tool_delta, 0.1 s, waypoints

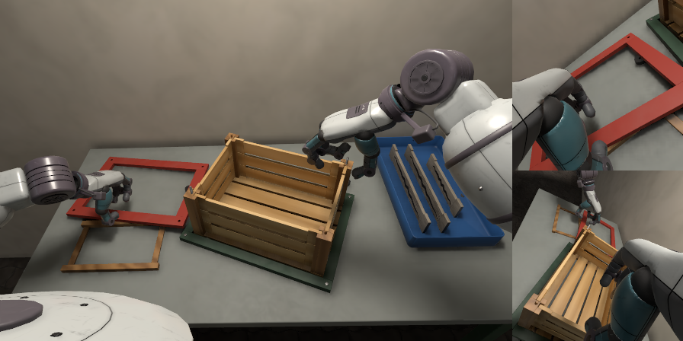R 152 483 478, 0 100 0, -92 0 38, 35, tips 23 20 140, 23 97 142, 9 54 93. L -403 709 567, 3 100 -5, -16 -4 -99, 26, tips 24 -26 133, 25 -91 136, 9 -54 93. Base. Camera 764, -2 71 71, 100 3 0

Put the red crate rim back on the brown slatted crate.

R500500500500500499501t500499501i500499501m500500500 L500500503500500500501t500501501i500500500m500500500 B501500500
